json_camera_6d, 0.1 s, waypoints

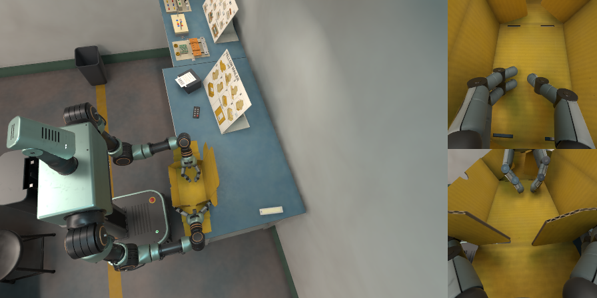R -167 286 1341, -19 -63 75, 98 -14 13, 126, tips 0 -97 130, 12 102 128, -12 96 133. L -176 169 1387, 14 91 39, -98 18 -9, 15, tips 0 17 145, 12 -16 146, -12 -16 146. Base. Camera 2167, 8 -41 -91
{"right": {"position": [-0.167, 0.286, 1.341], "rotation": [-0.022, -0.762, -0.647, 0.981, -0.141, 0.133], "gripper": 0.126, "thumb": [0.000, -0.097, 0.130], "index": [0.012, 0.102, 0.128], "middle": [-0.012, 0.096, 0.133]}, "left": {"position": [-0.176, 0.169, 1.387], "rotation": [0.152, 0.365, -0.918, -0.979, 0.184, -0.088], "gripper": 0.015, "thumb": [0.000, 0.017, 0.145], "index": [0.012, -0.016, 0.146], "middle": [-0.012, -0.016, 0.146]}, "base": [0.000, 0.000, 0.000]}

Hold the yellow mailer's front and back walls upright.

{"right": {"position": [-0.163, 0.282, 1.334], "rotation": [-0.007, -0.759, -0.651, 0.978, -0.141, 0.154], "gripper": 0.126, "thumb": [0.000, -0.094, 0.131], "index": [0.012, 0.093, 0.134], "middle": [-0.012, 0.094, 0.134]}, "left": {"position": [-0.177, 0.172, 1.393], "rotation": [0.162, 0.365, -0.917, -0.979, 0.178, -0.102], "gripper": 0.022, "thumb": [0.000, 0.016, 0.145], "index": [0.012, -0.016, 0.146], "middle": [-0.012, -0.030, 0.151]}, "base": [0.000, 0.000, 0.000]}
